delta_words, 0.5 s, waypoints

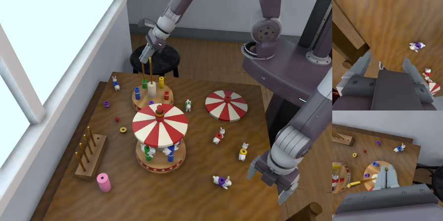R -97 639 901, -55 82 -17, -29 0 96, 7. L 296 702 349, 0 100 0, -68 0 73, 94. Base. Camera 829, 0 73 68, 100 0 0

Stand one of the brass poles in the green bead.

R down 12 close 7 L right 0 tipaway 0 B500500500
